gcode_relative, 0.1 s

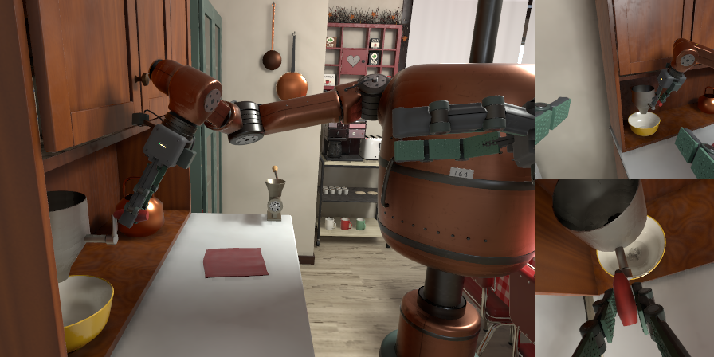R 721 -357 308, 43 -23 -87, -70 -69 -16, 25. L 648 128 508, 45 -88 -13, -86 -39 -33, 138. Camera 1035 319 568, -69 -68 -25, -71 71 3

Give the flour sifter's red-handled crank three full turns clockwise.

T1 G91 G1 X-4.2 Y-4.7 Z-16.0 A0.0 B0.0 C0.0 S20.0
T2 G91 G1 X0.0 Y0.1 Z0.0
